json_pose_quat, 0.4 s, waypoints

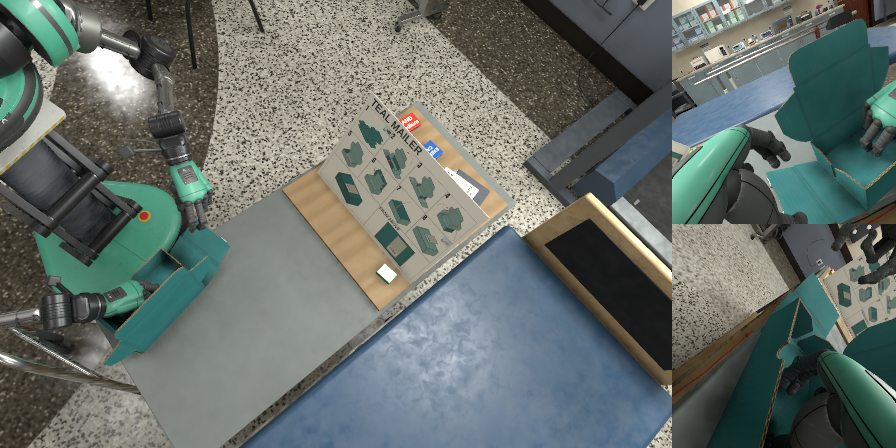R 502 -128 19, 30 -3 -95, 20 98 4, 49, tips 15 15 124, 24 79 125, 6 79 125, -10 40 66, -21 39 60. L 488 94 143, 11 -35 -93, -92 31 -23, 58, tips 15 -11 124, 24 -84 125, 6 -84 125, -10 -41 66, -22 -39 59. Base. Camera 910 -119 1141, -11 37 -92, 84 53 12
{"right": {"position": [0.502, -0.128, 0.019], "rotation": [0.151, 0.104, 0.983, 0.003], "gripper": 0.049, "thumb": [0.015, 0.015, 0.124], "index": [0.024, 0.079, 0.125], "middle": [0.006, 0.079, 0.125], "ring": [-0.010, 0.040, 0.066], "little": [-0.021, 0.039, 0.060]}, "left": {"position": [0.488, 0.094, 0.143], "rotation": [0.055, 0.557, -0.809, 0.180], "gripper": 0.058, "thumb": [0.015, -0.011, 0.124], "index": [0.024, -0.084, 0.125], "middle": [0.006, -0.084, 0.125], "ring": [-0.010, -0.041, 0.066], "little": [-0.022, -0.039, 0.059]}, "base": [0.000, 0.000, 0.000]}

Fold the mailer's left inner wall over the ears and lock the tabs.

{"right": {"position": [0.501, -0.128, 0.006], "rotation": [0.146, 0.102, 0.984, 0.004], "gripper": 0.034, "thumb": [0.018, 0.020, 0.124], "index": [0.026, 0.083, 0.126], "ring": [-0.010, 0.041, 0.066], "little": [-0.021, 0.040, 0.060]}, "left": {"position": [0.485, 0.142, 0.101], "rotation": [0.093, 0.661, -0.712, 0.216], "gripper": 0.059, "thumb": [0.015, -0.010, 0.124], "index": [0.024, -0.083, 0.125], "ring": [-0.010, -0.041, 0.065], "little": [-0.021, -0.039, 0.059]}}
